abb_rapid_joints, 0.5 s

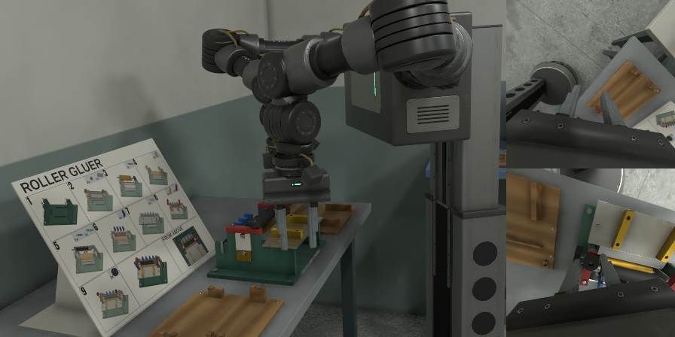R joints 97 6 -113 133 -68 -10 -144, 329 -89 136, 0 0 -100, 3 100 0, 34. L joints 111 63 -119 128 -76 1 58, 390 401 187, 0 0 -100, 100 -9 0, 38. Torso joints 788. Base. Camera 571 1337 527, -12 -97 -21, -99 13 -7
T_ROB_R: MoveAbsJ [97.3,5.6,-113.1,133.4,-68.5,-9.8,-143.7], vmax, fine, tool0;
T_ROB_R: g_MoveTo 34.2;
T_ROB_L: MoveAbsJ [110.9,63.0,-119.5,128.4,-76.1,0.6,58.1], vmax, fine, tool0;
T_ROB_L: g_MoveTo 38.1;
Set_torso [788.4];
Set_base [0.0,0.0,0.0];

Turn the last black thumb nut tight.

T_ROB_R: MoveAbsJ [97.4,5.8,-113.1,133.5,-68.4,-9.6,-138.1], vmax, fine, tool0;
T_ROB_R: g_MoveTo 15.3;
T_ROB_L: MoveAbsJ [110.9,63.0,-119.5,128.4,-76.1,0.6,58.2], vmax, fine, tool0;
